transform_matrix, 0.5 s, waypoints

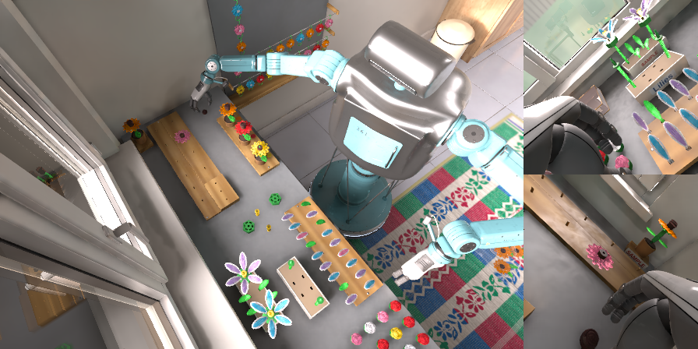R 288 -754 45, 0 0 -100, 95 -30 0, 46, tips 15 16 124, 24 77 126, 7 77 125. L 470 312 202, 0 0 -100, -97 25 0, 28, tips 15 -25 124, 24 -68 126, 6 -68 125. Base. Camera 880 120 1248, -35 -31 -88, -62 78 -3
right matrix: 0.298 0.955 0.000 0.288 0.955 -0.298 -0.001 -0.754 -0.001 0.000 -1.000 0.045; gripper: 0.046; thumb: 0.015 0.016 0.124; index: 0.024 0.077 0.126; middle: 0.007 0.077 0.125
left matrix: -0.247 -0.969 0.000 0.470 -0.969 0.247 -0.002 0.312 0.002 0.000 -1.000 0.202; gripper: 0.028; thumb: 0.015 -0.025 0.124; index: 0.024 -0.068 0.126; middle: 0.006 -0.068 0.125
base: 0.000 0.000 0.000

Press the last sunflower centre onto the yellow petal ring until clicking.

right matrix: 0.299 0.954 0.000 0.288 0.954 -0.299 0.000 -0.754 0.000 0.000 -1.000 0.017
left matrix: -0.247 -0.969 0.000 0.471 -0.969 0.247 -0.002 0.311 0.002 0.000 -1.000 0.202; thumb: 0.015 -0.025 0.125
